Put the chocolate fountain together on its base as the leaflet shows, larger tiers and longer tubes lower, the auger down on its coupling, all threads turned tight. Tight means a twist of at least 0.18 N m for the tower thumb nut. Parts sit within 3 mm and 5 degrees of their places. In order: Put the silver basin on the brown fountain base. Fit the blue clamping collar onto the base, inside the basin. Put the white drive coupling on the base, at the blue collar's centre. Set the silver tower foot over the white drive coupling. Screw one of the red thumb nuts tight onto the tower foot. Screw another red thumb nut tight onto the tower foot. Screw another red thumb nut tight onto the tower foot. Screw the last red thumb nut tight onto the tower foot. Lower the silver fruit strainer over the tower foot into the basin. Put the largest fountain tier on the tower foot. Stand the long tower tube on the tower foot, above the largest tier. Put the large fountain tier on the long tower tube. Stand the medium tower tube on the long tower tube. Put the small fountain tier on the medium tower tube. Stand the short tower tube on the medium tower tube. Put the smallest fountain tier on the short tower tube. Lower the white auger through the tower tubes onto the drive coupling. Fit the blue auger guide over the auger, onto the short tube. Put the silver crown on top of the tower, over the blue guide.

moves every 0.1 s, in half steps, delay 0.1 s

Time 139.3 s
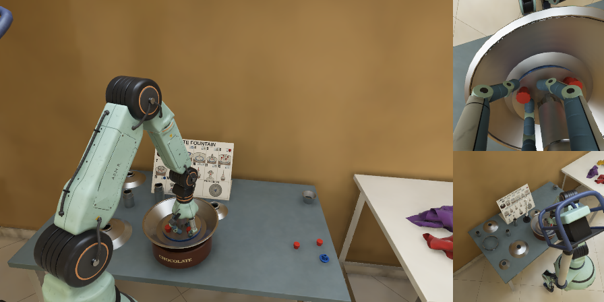C528 R470693449501600500436500577036t500475647i521512646m479518647e446554416

R537502528
R502500541m501494499
R469500537m500498500
R459500505i493501499
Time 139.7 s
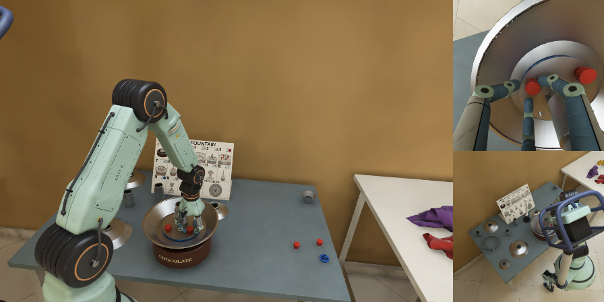C528 R473693454500600500436500577035t500476647i525512647m479512647e449556417

R466500472i497500500m500501500
R491502472i499500500
R520500494t500506498
R524500504t500501499
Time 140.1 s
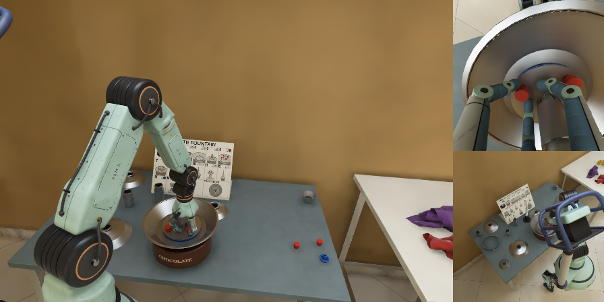C528 R469693451500600500436500577034t500475647i521512647m479512647e446554416

hold
hold
hold
R482500496
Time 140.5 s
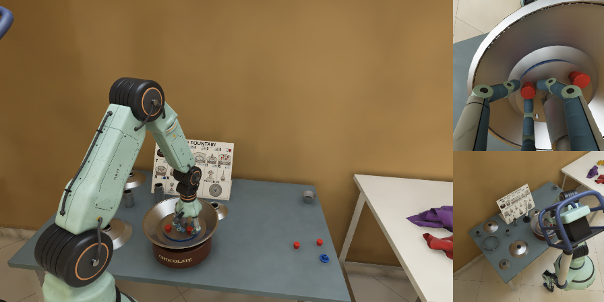C528 R472693452500600500436500577033t500476646i521512647m479513647e448555416

R470502493
R495500482
R529500476
R544500498
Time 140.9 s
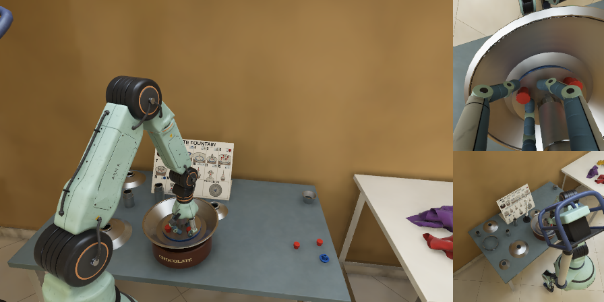C528 R470694449500600500436500577036t500476646i521512647m479519647e447554416

R537500528499500501500m503494499
R502500541m502494499
R469500537m501498499
R458500506i492501499
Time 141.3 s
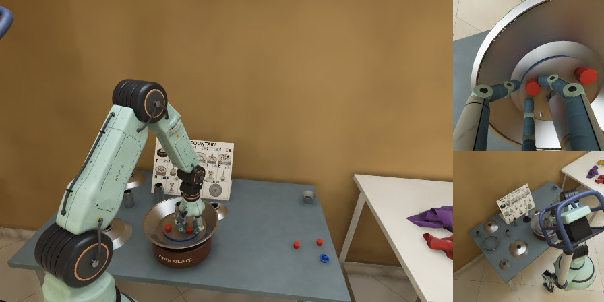C528 R473694454500600500436500576036t500476646i525512647m479513647e449556417

R466500472t500501500i497500499
R491502475t500507499i499500500
R520500494500494500500t500503499i498499499
R524502504500458500500t500504498i494497498m506497498
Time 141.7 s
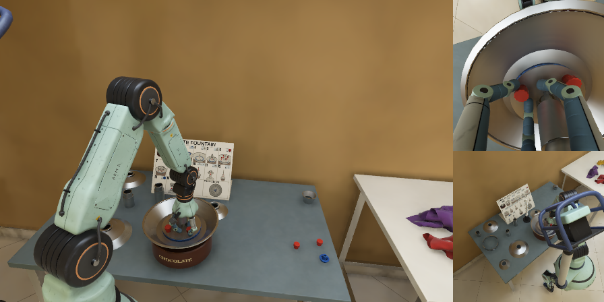C528 R469694451500600500435500576033t500475647i521512647m479512646e446554417

R510502501500428500500t500506500i495497500m504497500
R501500499500444500500t500504500i499499500m501499500
R500500500500488500500t500508497i490494495m509494495
R500500500500538500500t500516491i479488486m521489487
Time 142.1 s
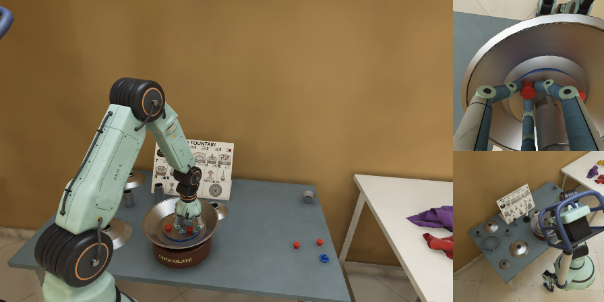C528 R472694452500600500412500548025t500480646i517510646m482510646e448555417

R500500500500576500500t500519489i476486483m524486484
R500498500500594500500i476487484
R499498499500592500500t500513493i481491489m516489490
R499498499500556500500t500505498i493497497m505496497
